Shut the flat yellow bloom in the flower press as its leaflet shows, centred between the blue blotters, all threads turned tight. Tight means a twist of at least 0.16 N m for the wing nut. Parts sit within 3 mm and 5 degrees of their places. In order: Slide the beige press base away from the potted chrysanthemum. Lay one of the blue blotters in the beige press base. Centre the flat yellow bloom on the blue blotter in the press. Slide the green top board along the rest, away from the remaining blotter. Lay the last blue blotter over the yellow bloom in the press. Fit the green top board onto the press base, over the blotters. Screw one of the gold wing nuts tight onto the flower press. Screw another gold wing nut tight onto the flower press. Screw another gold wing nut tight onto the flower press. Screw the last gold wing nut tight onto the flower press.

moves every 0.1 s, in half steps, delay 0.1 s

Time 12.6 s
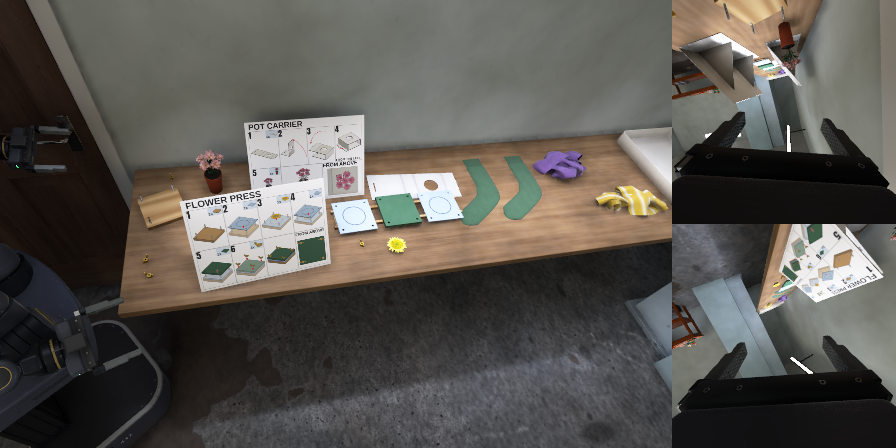C552 R403721346582519554454467582110e310663358 L319720478596516520485469594110e235663411

hold
R500494500 L500494500
R500484500e500484500 L500482500e500484500
R500468500e503464497 L501468499e500466503
R501456499e500456500 L501456499e500456500
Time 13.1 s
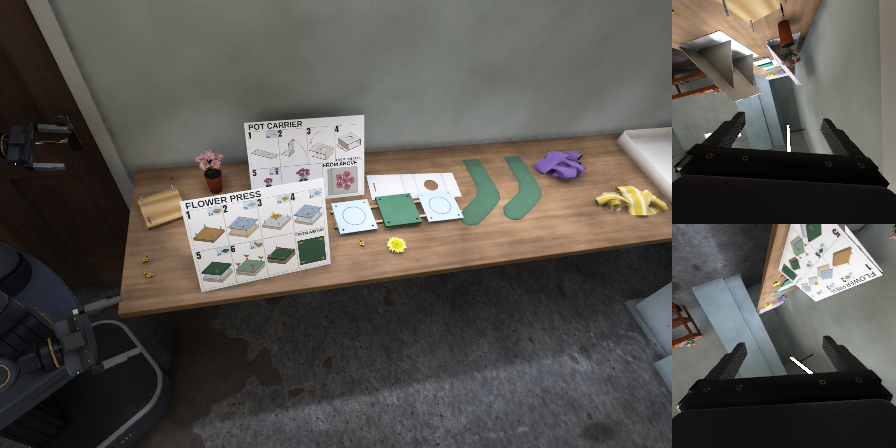C552 R403718346582519554453467582110e309662358 L319718479596516520485469594110e235662411

R501448499e493462507 L499448499e498460490
R499452499e494462506 L499450499e498460493
R499456499e499460501 L500456500e499460499
R501462499e501460499 L501462499e500460503
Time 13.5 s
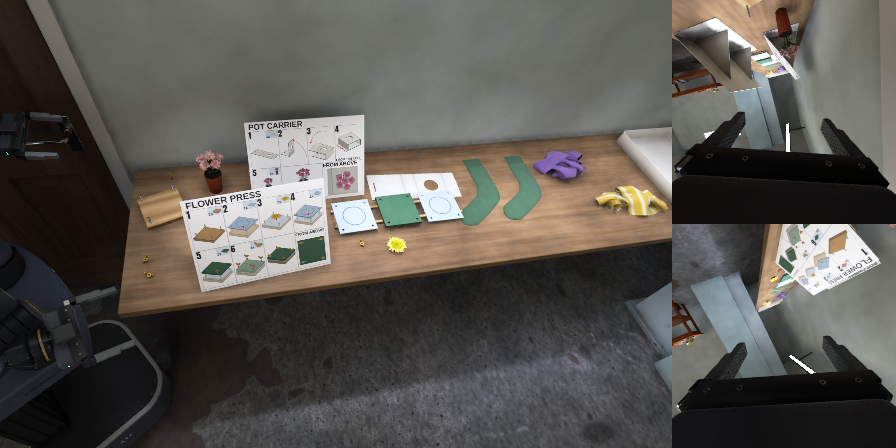C552 R403708346582519554454467582110e308653359 L319707478596517520485469594110e235652410

R501462499e501460499 L501462499e501460501
R500460500e500460500 L501460499e500460500
R500460500e501458499 L500460500e500458503
R500470500e508454491 L500470500e503456511
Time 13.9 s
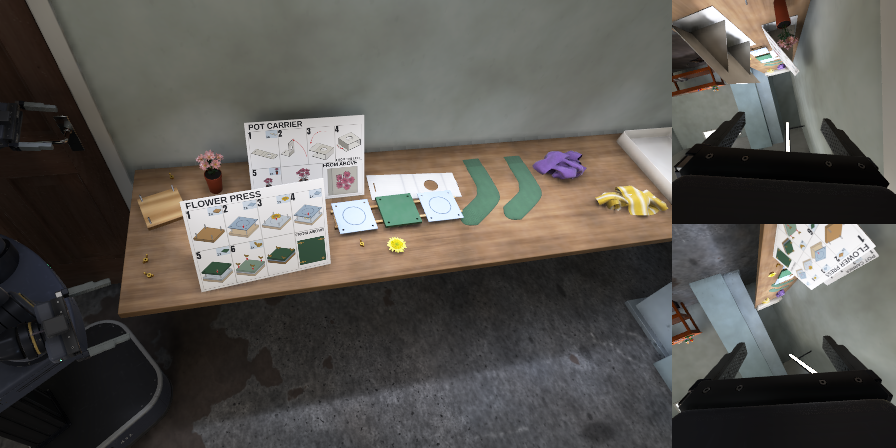C552 R403699346582519554453467582110e309644359 L319698478596517520485469594110e235644410

R501486499e510468490 L500484500e503472511
R501498499
hold
hold
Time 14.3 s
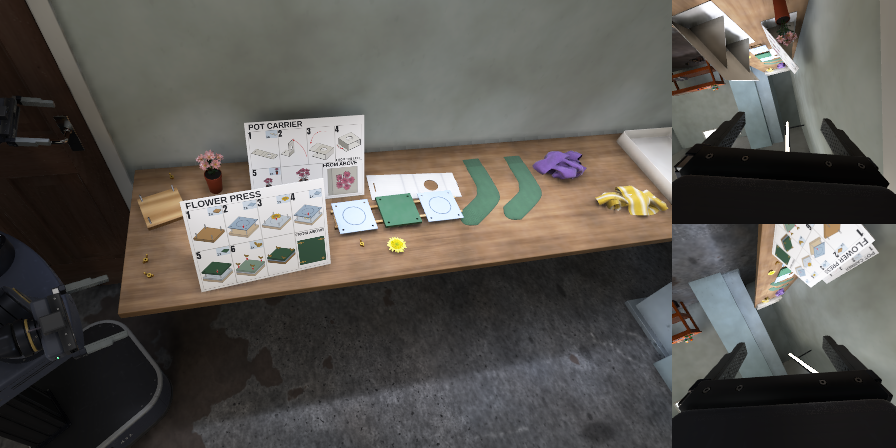C552 R403696346582519554454467582110e310638357 L319696479596517520485469594110e235638412

hold
L510510498500500503460
L524524498499502507460
L544542500495504511460
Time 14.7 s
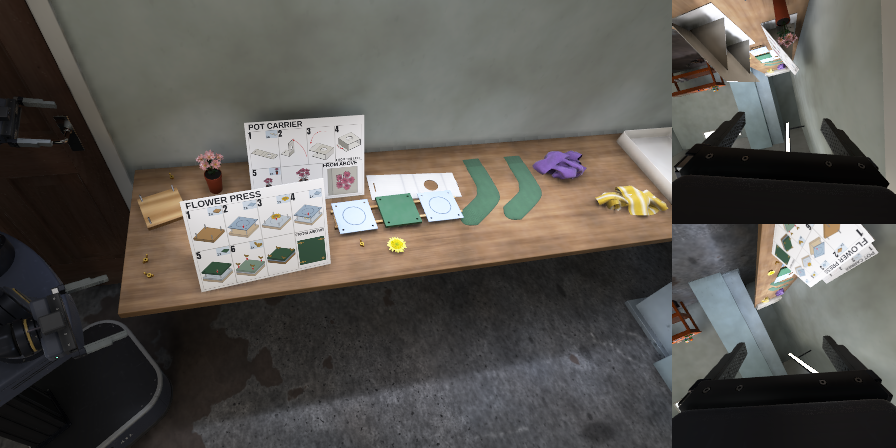C552 R403696346582519554454467582110e310638358 L321697478596518520486469594110e235638412

L564556503493506516500
L581566502492506520460
L585566501493506521460
L588566501492508523466
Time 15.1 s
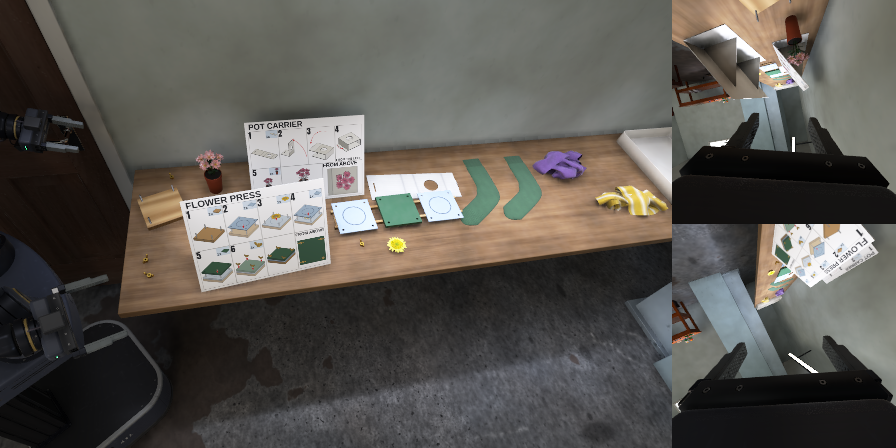C552 R403696346582519554453467582110e310638358 L336710479594531515494473596064e239637428

L589566502492508523500
L586566502492508523500
L583572499491508521500
L576576501492506520500
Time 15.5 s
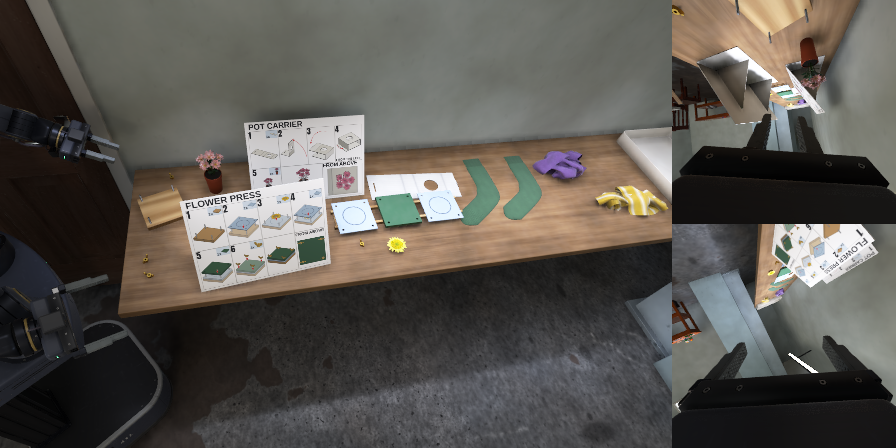C552 R403696346582519554454467582110e310638358 L355725479588547506505479598036e252641449

L572584500492508520500
L566588500491508521500
L558590500491508521500
L552596497492508520500
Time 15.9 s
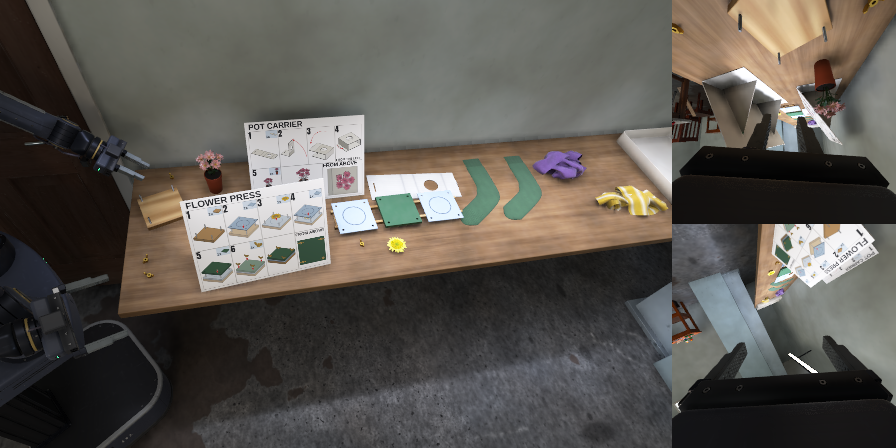C552 R403696346582519554454467582110e310638358 L371744480579561497513487598036e270650465

L547596497492508520500
L540592499492508520500
L534584499492508517500
L523562497495506511500
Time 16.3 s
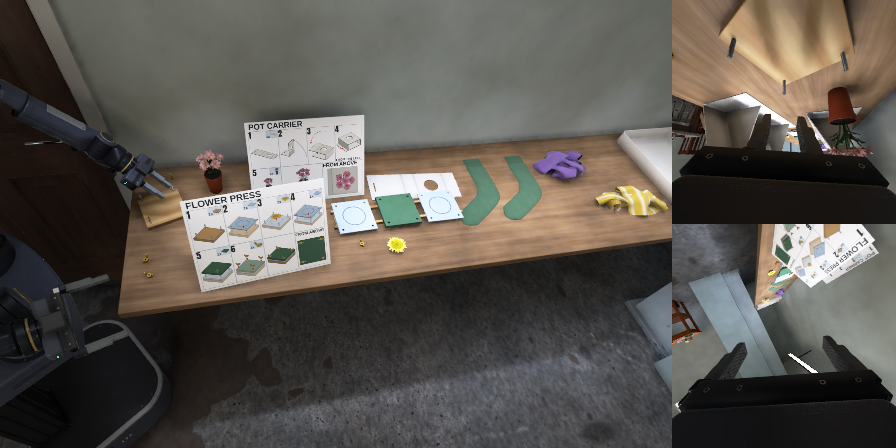C552 R403696346582519554454467582110e310638358 L381765479569572487521497598036e292660470

L513536498496504507500
L503514500
L499502499
L499498499
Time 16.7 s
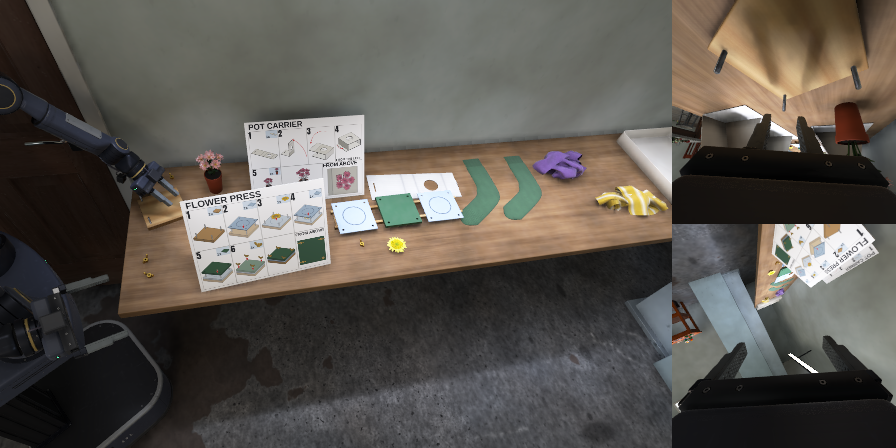C552 R403696346582519554454467582110e310638358 L384773479565574484524500597036e302667470

hold
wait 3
L497496497
hold
hold
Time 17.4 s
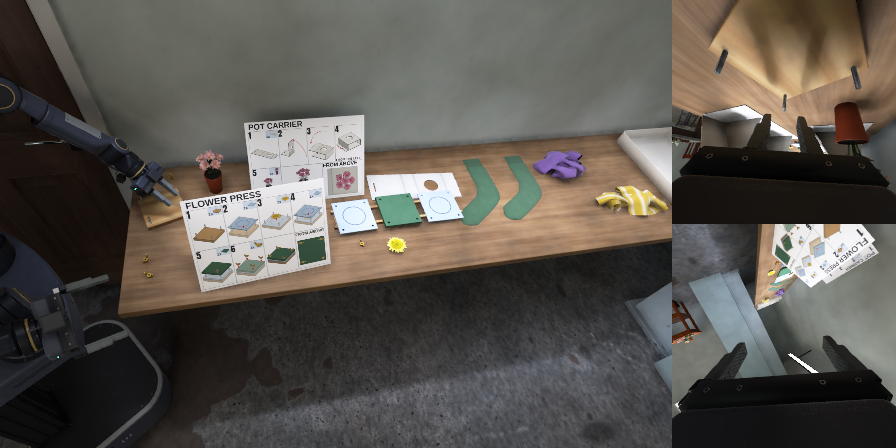C552 R403696346582519554454467582110e310638358 L384773479565574484524500597036e302666470

hold
L506508497
L510520496501500501488
L517532494
L521536492
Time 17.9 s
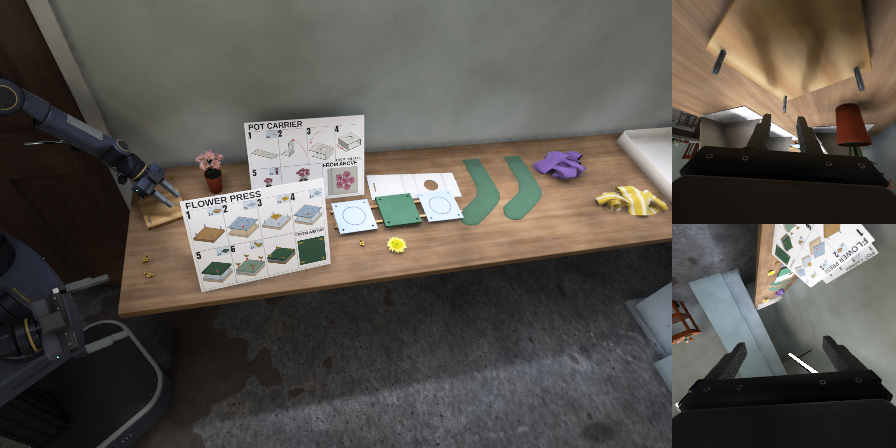C552 R403696346582519554454467582110e310638358 L385775479565575484524500597036e303668471

L520532494501500499500
L518524495
L511514497
L506508497
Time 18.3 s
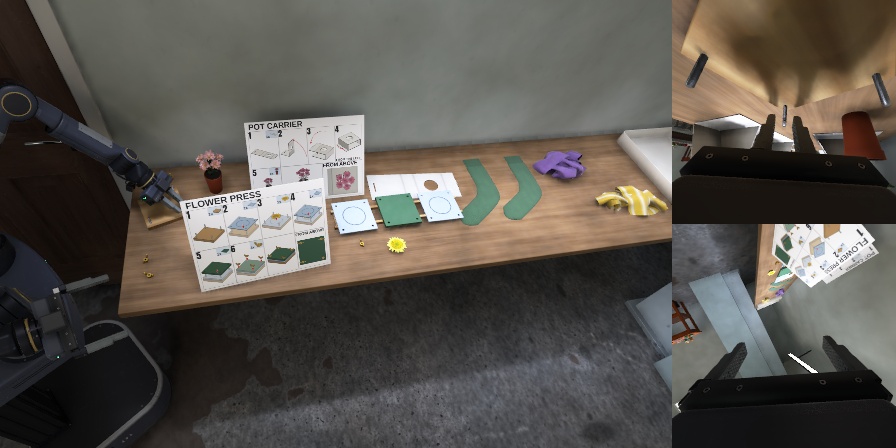C552 R403696346582519554454467582110e310638358 L389782478565575484524499597024e307675473

hold
hold
L500498497500500500476
hold
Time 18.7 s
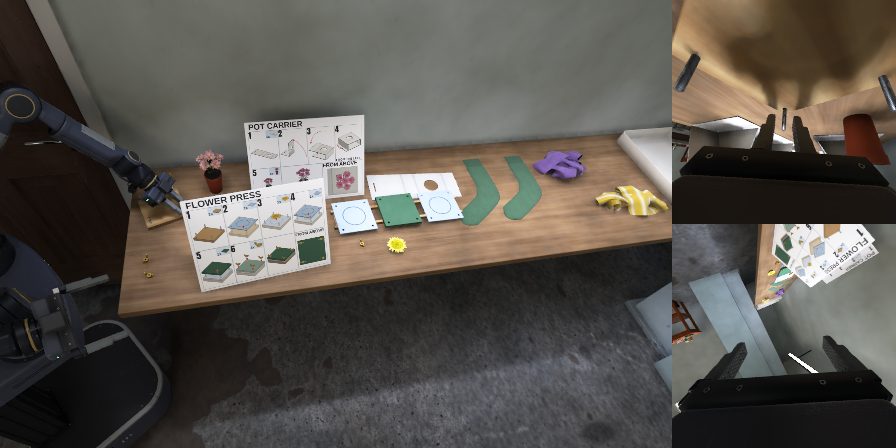C552 R403696346582519554454467582110e310638358 L390783477565575484524499597024e308676473

hold
hold
hold
hold
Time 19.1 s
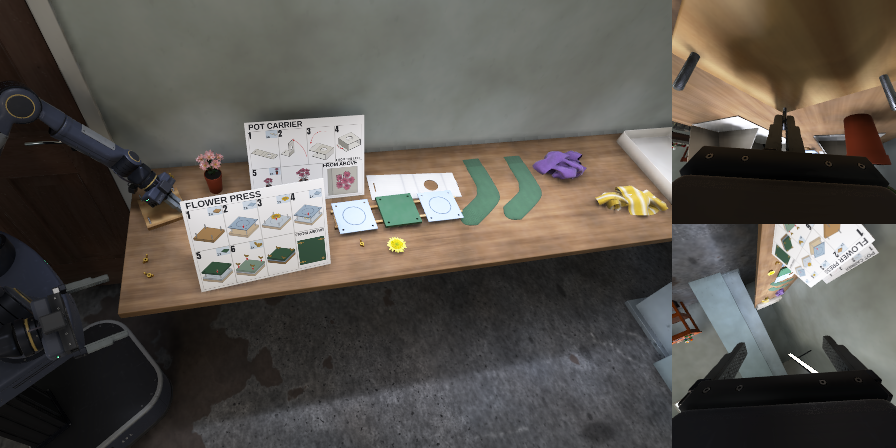C552 R403696346582519554454467582110e310638358 L391783477565575484524500597005e308676473

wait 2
L497498494500504500500
L494498486500508500500
L494498475500514500500
L491498466500520500500
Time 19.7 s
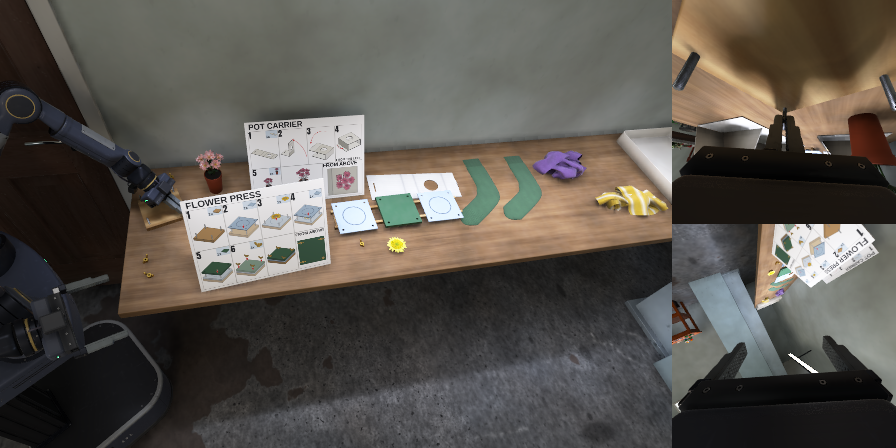C552 R403696346582519554454467582110e310638358 L390783475564575481528500596005e309676473

L491498461500522500500
L489498459500522500500
L491500461500522500500
L489500462500522500500
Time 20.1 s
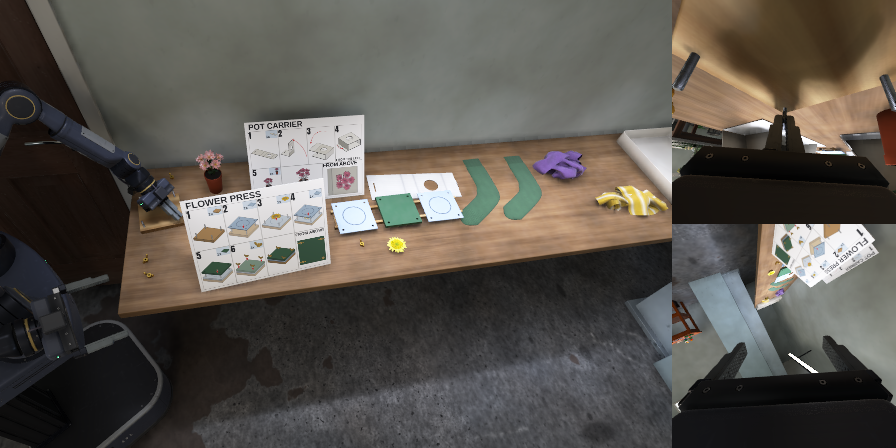C552 R403696346582519554454467582110e310638358 L388783467560574471543500590005e309675472

L489498465500522500500
L491498469501518501500
L495500482501510501500
L497500492500504500525
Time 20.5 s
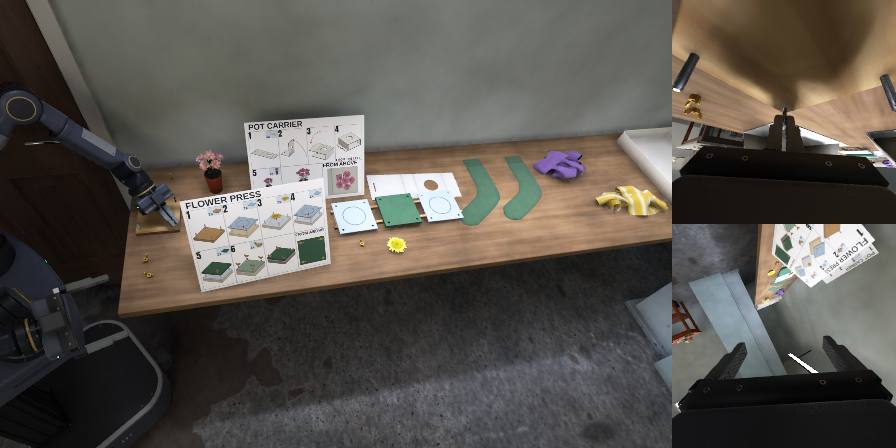C552 R403696346582519554454467582110e310638358 L387783461556574463556499583005e311675470

hold
hold
hold
L499498499
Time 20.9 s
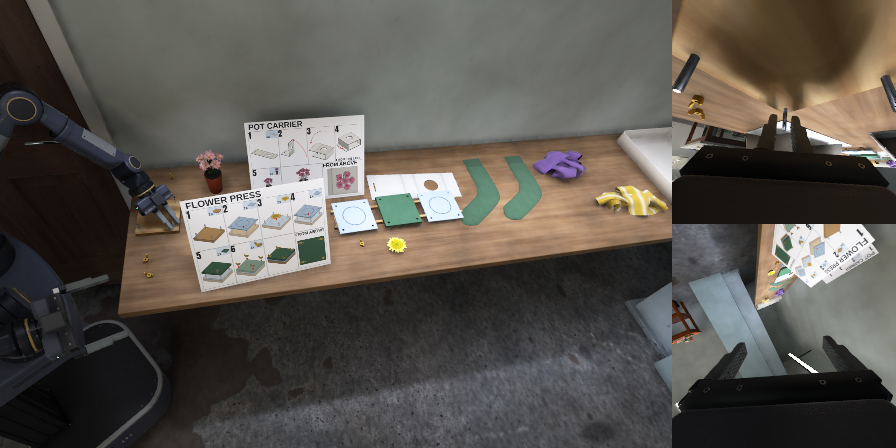C552 R403696346582519554454467582110e310638358 L386783460555574462556500583026e311675470

hold
hold
hold
R503506491491498497460 L497490500
R512516481479494496460 L494480500
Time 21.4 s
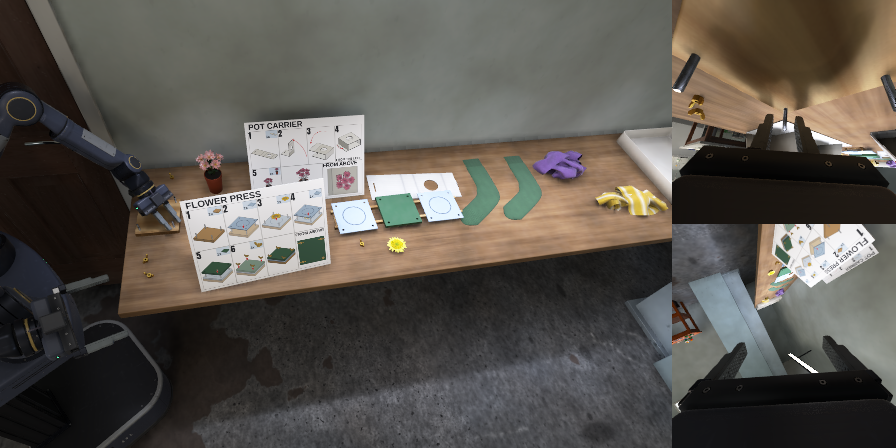C552 R403696346582519554453468583110e310638358 L386783460555574462556500583030e311675470

R528530471464488494460 L489466497503502500500
R544542465450482491460 L486454498504504498490
R560548469442476489460 L479446493507510498500
R570548478437472487460 L471442487513516495500
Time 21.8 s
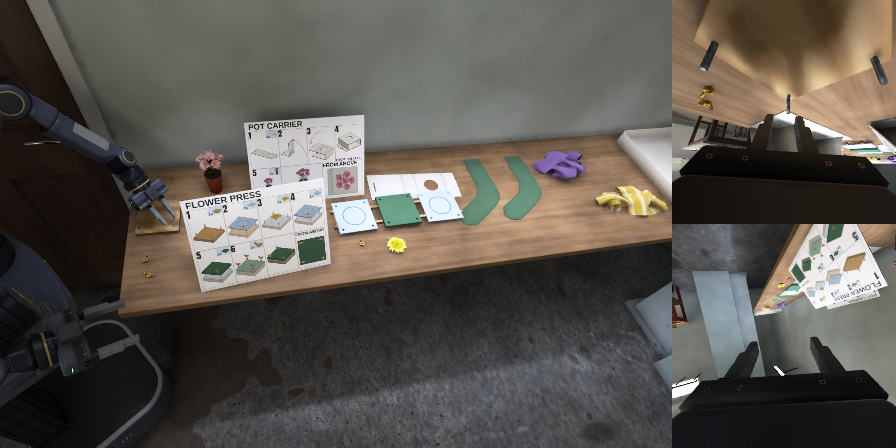C552 R411704340578531555443497582070e319635349 L384775460555575463558497581030e308669468

R575546488437468487460 L468440478517522494500
R578544497439464489467 L465440473521526492500
R578542502442462489500 L464442468522528494500
R579540506443458487500 L462444467522528494500
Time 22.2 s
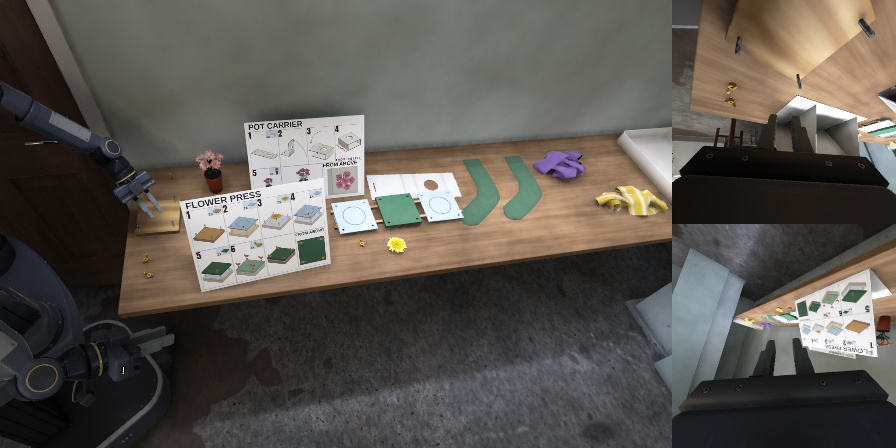C552 R428714338567551555426536557020e335633336 L377762455553577464571483569020e300657462

R578540511445454489500 L461446466522528494500
R577540515447452489500 L459448464522530494500
R575542516450450489500 L459450461520530494500
R574544515454448490500 L459450459520530494500
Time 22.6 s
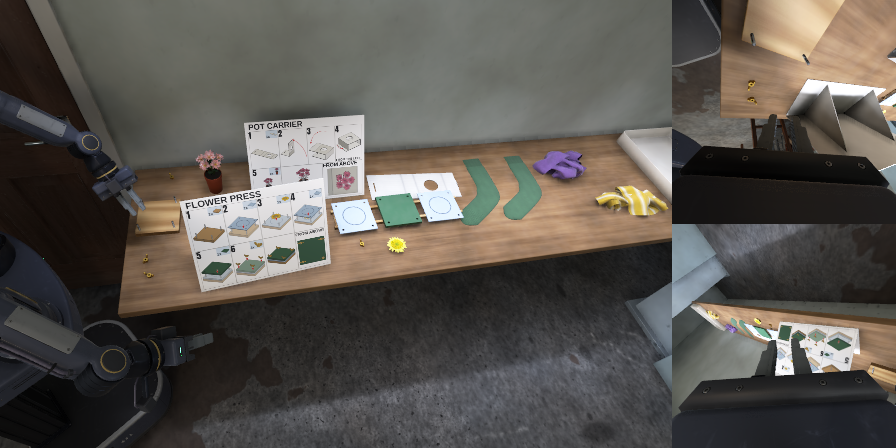C552 R446724341553567552418557508020e352636327 L369750447549581467583469547020e290647453

R565540515462450491500 L464456460518528495500
R554534513469458492500 L469464465515524495500
R536522509477472495500 L478478477510516498500
R517510505487484496500 L487486488506508500500
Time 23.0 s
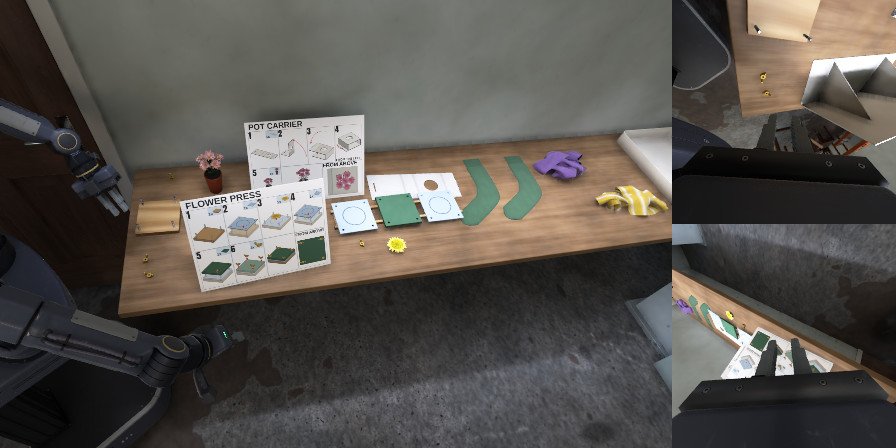C552 R460733344539578548427558465020e370643322 L362742439546583469588461526020e279640446

R504502501496492499500 L491494495
hold
R497498500
R497498500
hold
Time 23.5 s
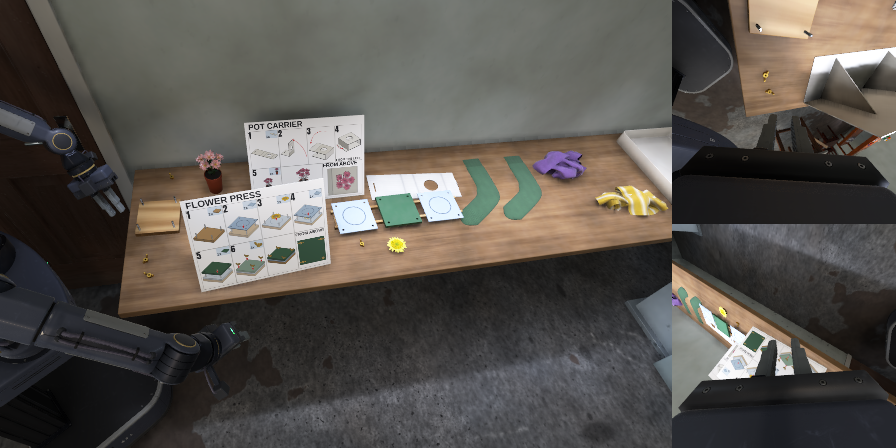C552 R462734345537580547429557459020e373645322 L361741438545584469589461524020e277639444

hold
R494496500
R493496499 L496498502
hold
hold
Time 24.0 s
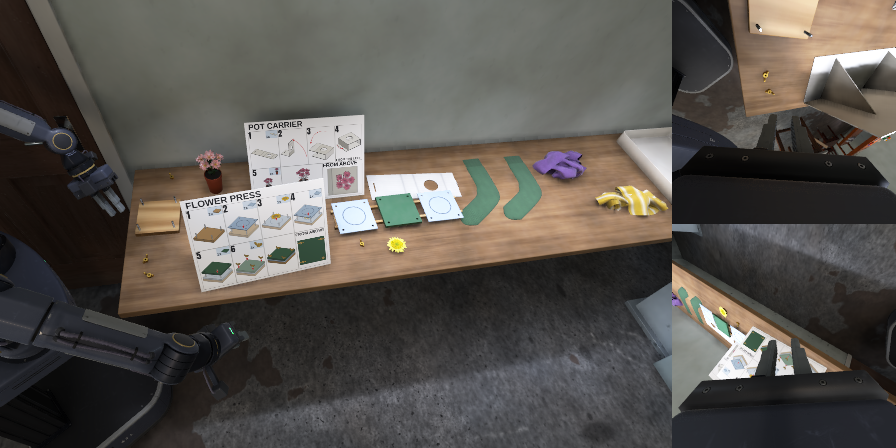C552 R461734345537580547429557459020e373645322 L361741439545584469589461524020e277639444

L497500500
hold
B500498501
B499491506
B499481513
B499470521
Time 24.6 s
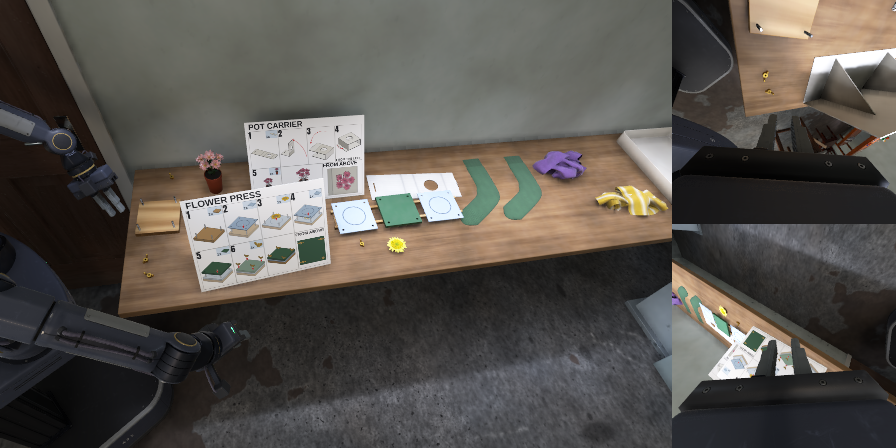C552 R463733345537580548430557458020e374645321 L361741438546584469589461525020e278639443

B499461527
B498453532
B498445538
R499498499 B498439542
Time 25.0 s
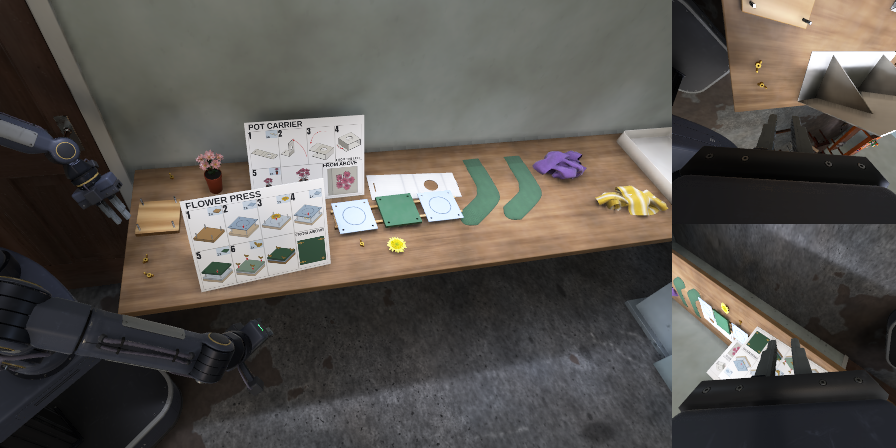C552 R477733347532580551434557452020e389645317 L368741431548584473586461533020e284639430

B498435545
B498435544
B499435545
B499435545
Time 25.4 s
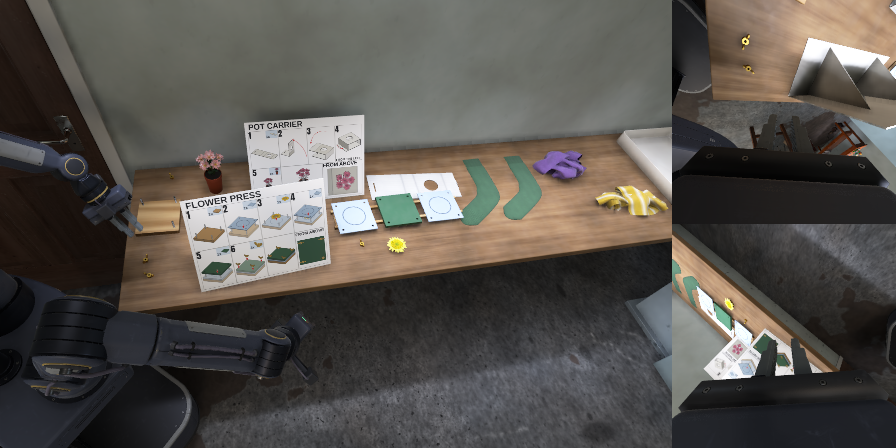C552 R499733353525580555441557444020e415645311 L380741421551584480581461544020e295639410

B498438543
B498444539
B499452534
B499460528
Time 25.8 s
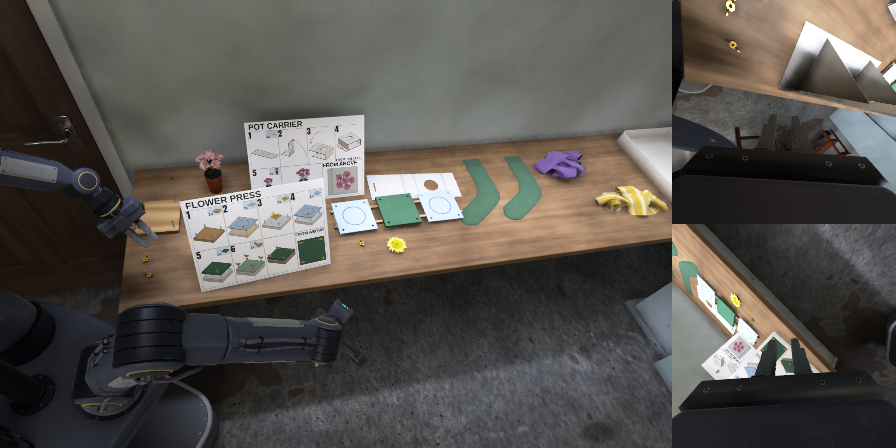C552 R519734362518580558448557437020e442645309 L392741414553584487575461554020e310639391

B498468522
B499478515
B499489507
B500496502
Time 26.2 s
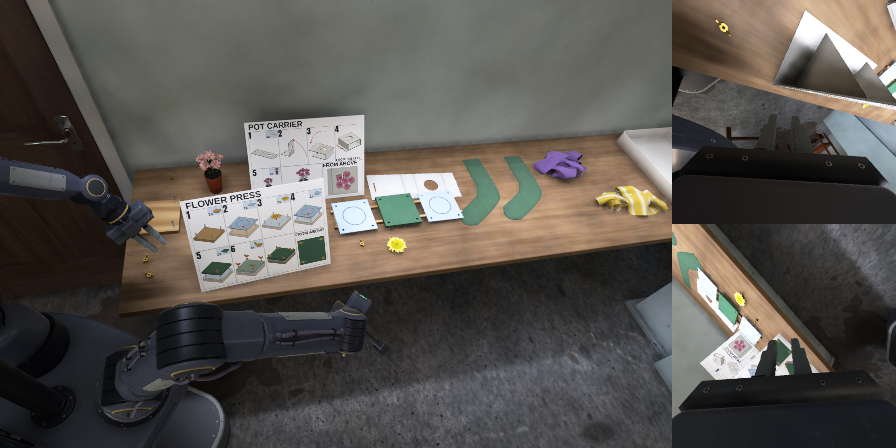C552 R527734367514580558452557434020e455645310 L397741411554584490571461558020e318639382

B502496501
B504491503
B505485504
B507479505
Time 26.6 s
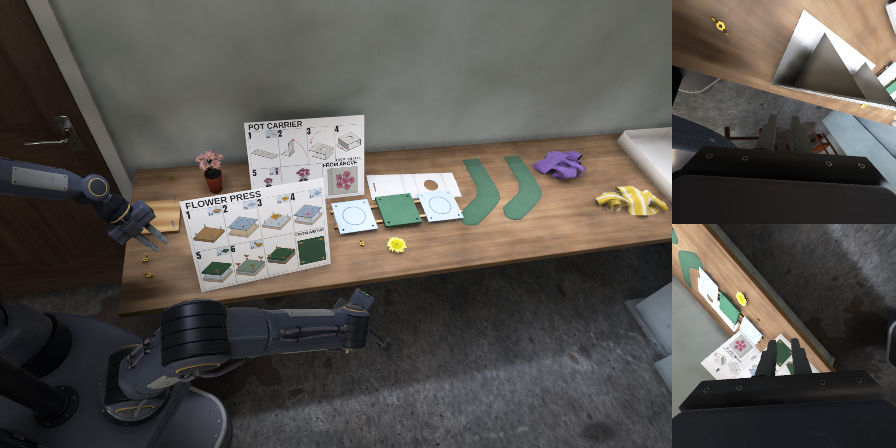C552 R529733368514580559453557433020e458645310 L399741412554584490571461559020e320639382

B509475507
B511471509
B512467510
B514462511
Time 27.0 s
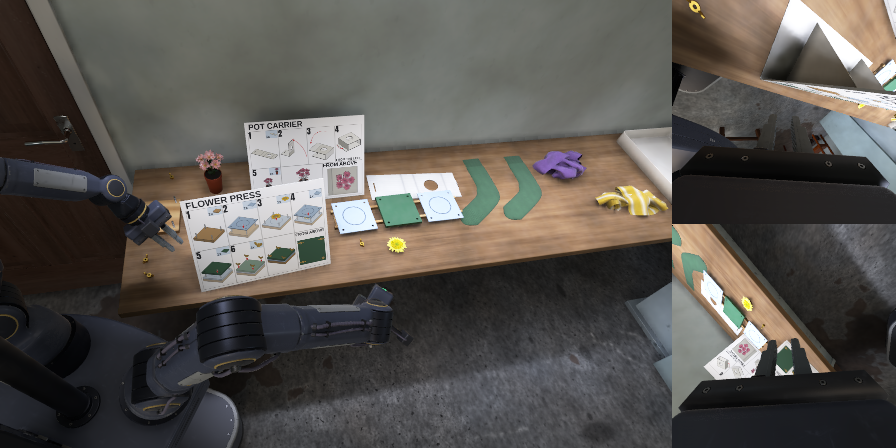C552 R541733372513580559454557432020e470645313 L410741413554584492569461561020e331639381

B515458512
B517454513
B518450514
B520446515
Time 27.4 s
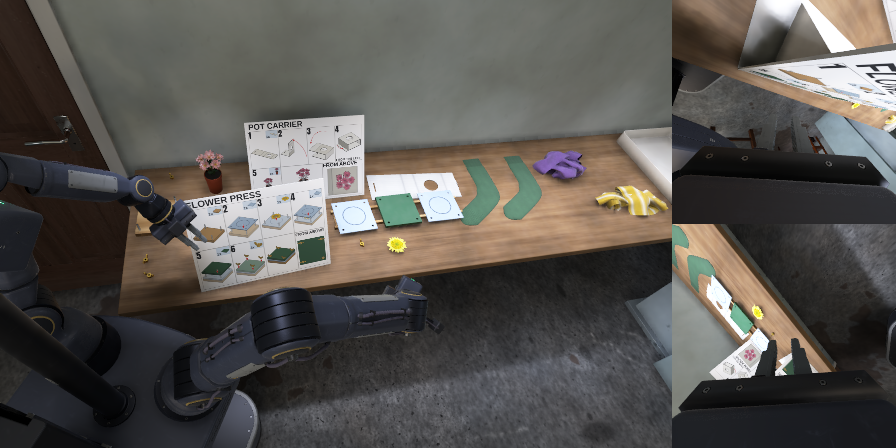C552 R559733379511580559457557430020e489645317 L426741415554584494567461563020e348639380

B521443516
B522441517
B523439518
B524436519
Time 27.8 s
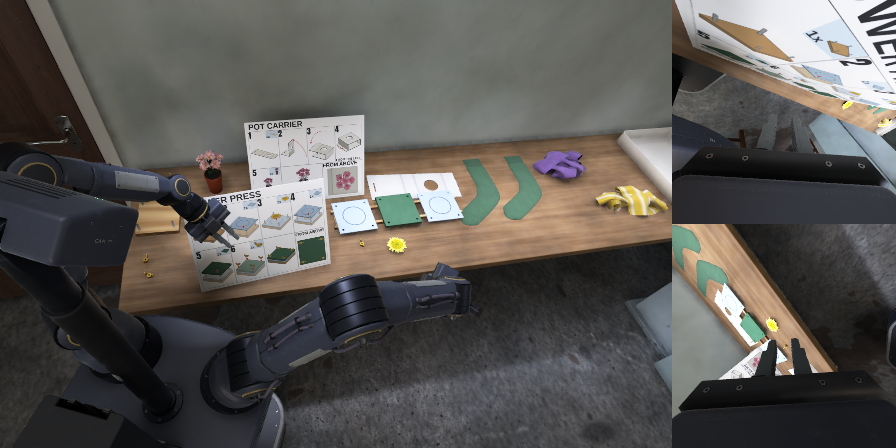C552 R583733389508580560460557428020e515645324 L448741418555584496564461566020e371639380

B525434519
B525434519
B526432519
B526432519
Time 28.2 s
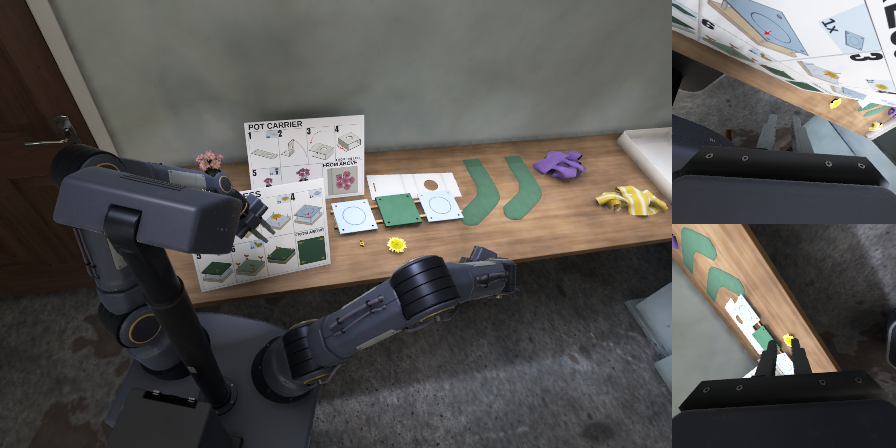C552 R609734403504580560465557426020e545645334 L473741424555584500560461570020e398639382

B526430520
B526430520
B525431520
B526432520
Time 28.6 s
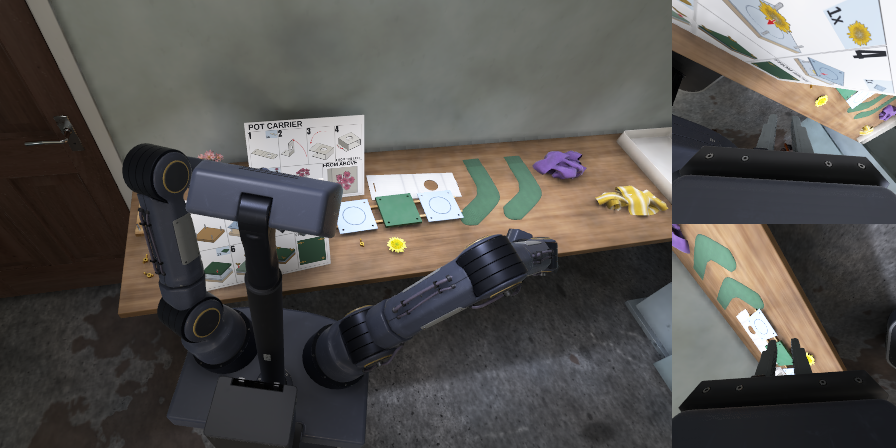C552 R636734419500580560469557424020e577645346 L499741432555584503556461574020e426639385

B525434519
B524435518
B523437518
B523439518
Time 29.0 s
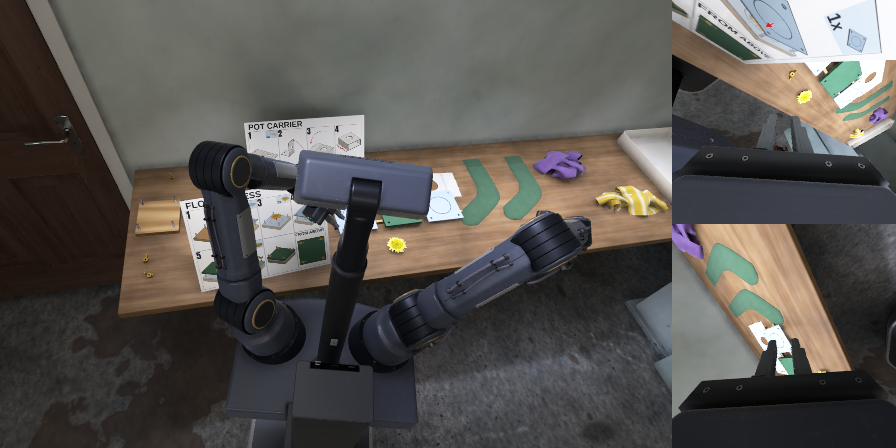C552 R661733436497580560474557422020e606645359 L524741441554584506551461577020e454639390

B522441517
B521442516
B520446515
B519450515
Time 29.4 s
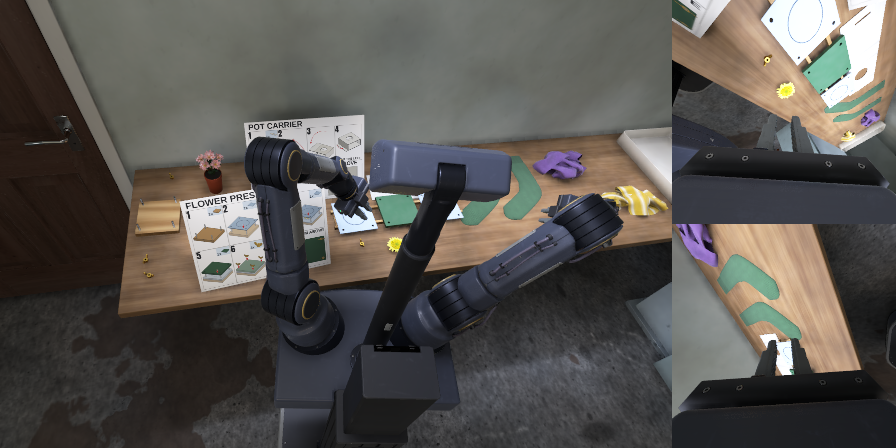C552 R683734452494580560478557421020e632645373 L545741450554584509547461579020e478639395

B518453514
B516457512
B514461511
B512466510
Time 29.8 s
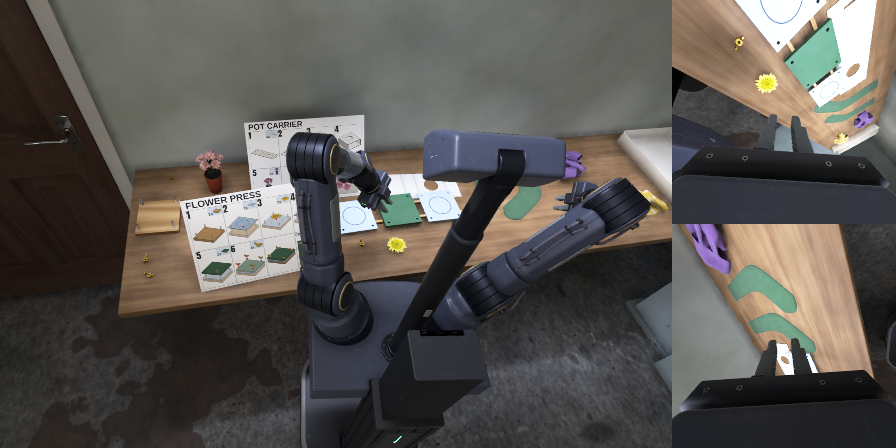C552 R698734466491580560481557420020e651645385 L561741458553584511544461581020e497639401

B511470509
B509475507
B507479506
B506484504
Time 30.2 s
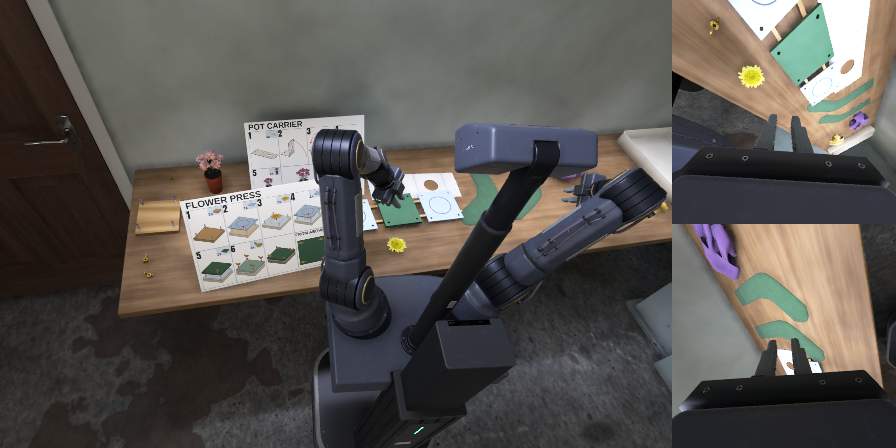C552 R707734474490580559483557420020e664645393 L570741463553584512542461582020e509639404

B504489503
B502494502
hold
hold
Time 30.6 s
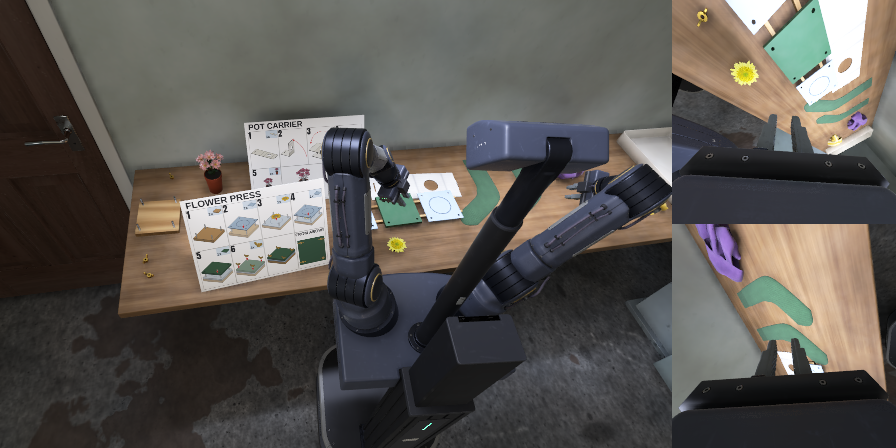C552 R711733477489580559484557420020e669645396 L574741465553584513541461583020e514639406

hold
hold
R488506504498492496500 L504504504502504502500
R472514509494482492500 L510512510504508502500
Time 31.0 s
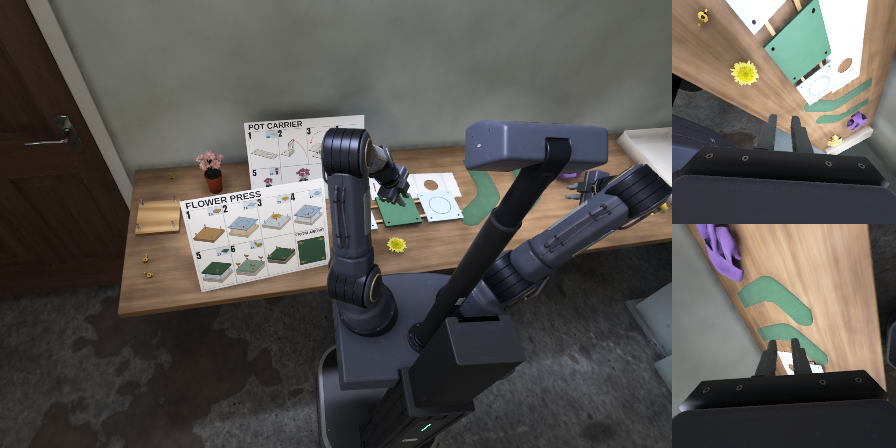C552 R710734477489580559484557420020e669645396 L574741465553584513541461582020e514639406

R449528520490466486500 L517524523508514504500
R431540530489450480500 L525534533512520506500
R419548535487440478500 L531538539514524506500
R411552537487434480500 L535542543514526508500
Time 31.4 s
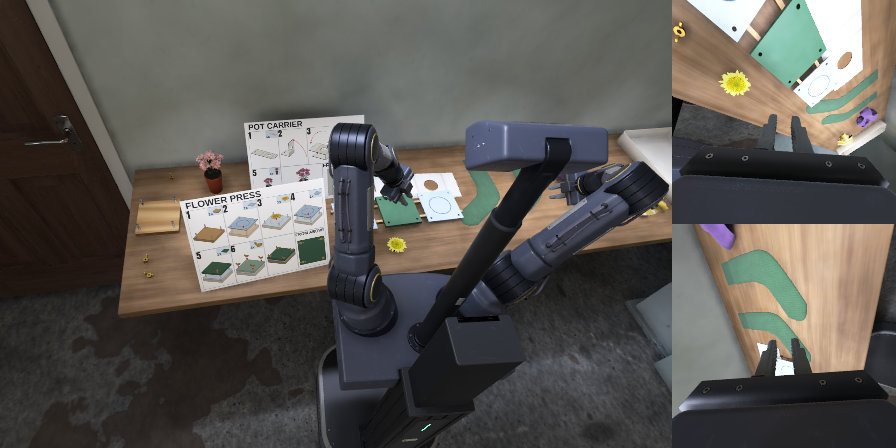C552 R698741483483586548516551415020e670647400 L579747471551585512553458574020e518642414

R411550537489434484500 L533542543514526508500
R411550537490432486500 L535542543514526508500
R411550537492430488500 L533542543514526508500
R409550537494428492500 L535542541514526508500
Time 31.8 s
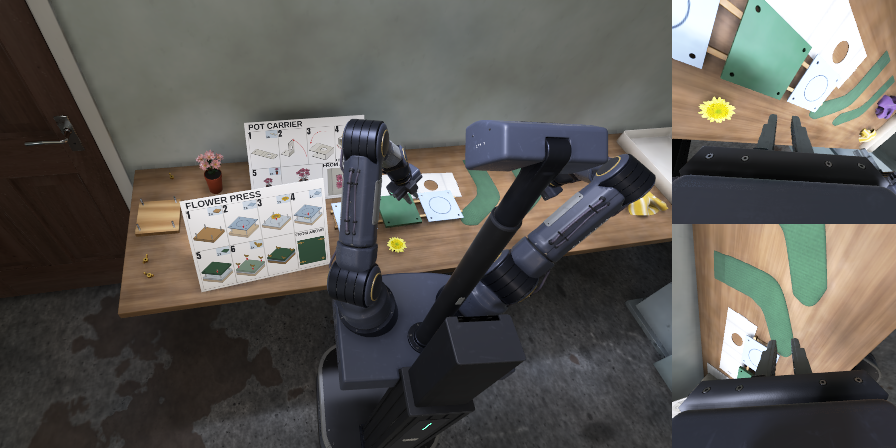C552 R679753491474592530562539432020e673652412 L587757481548587511569455557020e526650427

R409552537496430496500 L535544541514526506500
R409554535496430500500 L535544541512528506500
R409556535498428504500 L535546541512528508500
R417554531500432506500 L533546537512526508500
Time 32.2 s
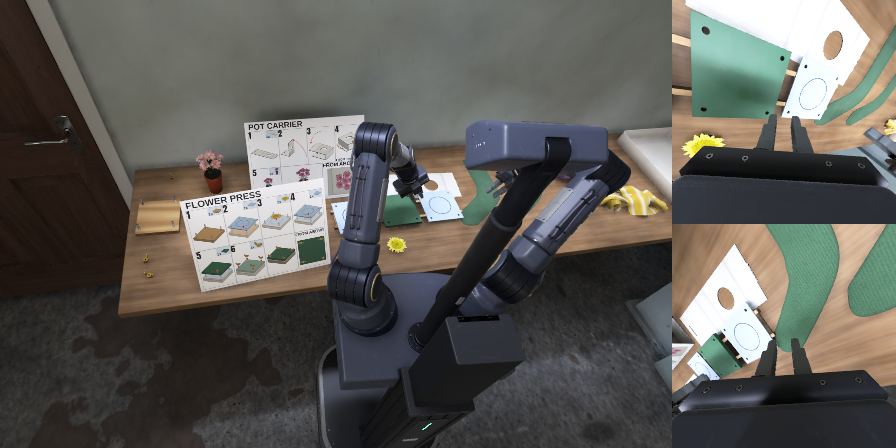C552 R659765500465593509590536474020e675663428 L594767491544589509582456537020e534660437

R425550526502440508500 L531542531512524506500
R435540520502450508500 L525534525510520504500
R458524513502466506500 L516520515506512502500
R478512505502482504500 L506510506504506502500
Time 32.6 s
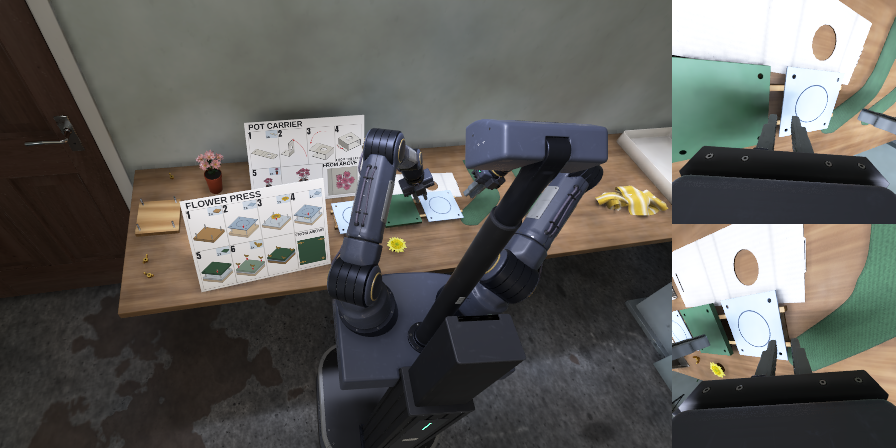C552 R644776506459591493590541513020e673678443 L601776497542591508588458520020e542670444

hold
R496500500
R498498500
hold
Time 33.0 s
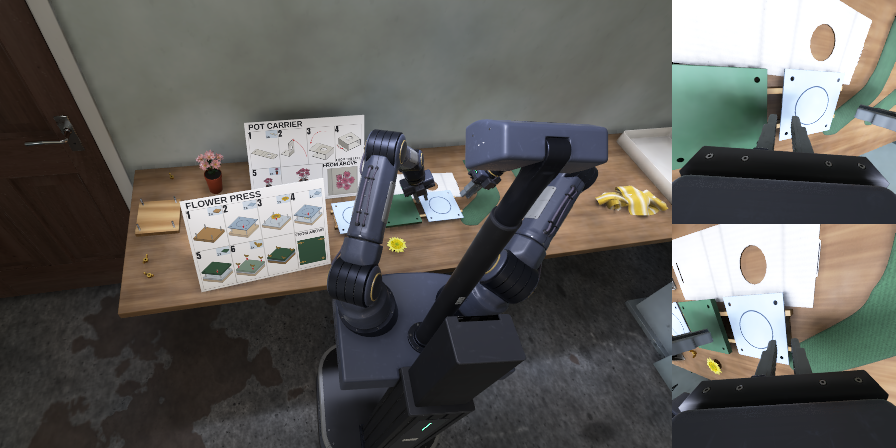C552 R643777506458591492589542518020e673681445 L602777498541591508589458518020e543671445

R498498496 L500500500
R494510496 L506510500500500498500
R488522496 L512524500
R482534493498502500500 L514534502
R480538493 L516538503500502500500
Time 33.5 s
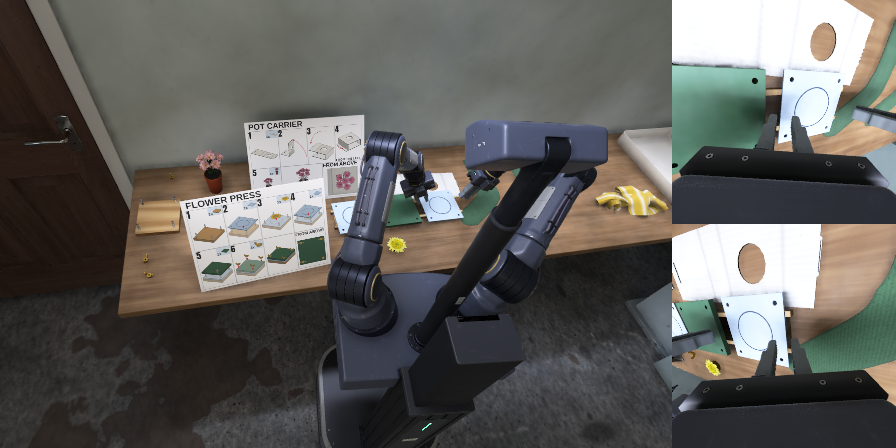C552 R642779506458591492589542518020e672682446 L603779498542591508589457518020e544674446

R482532493 L514534500
R484524493 L512524500
R486512496 L510512500
R488504496500500498497 L510504500500500498497
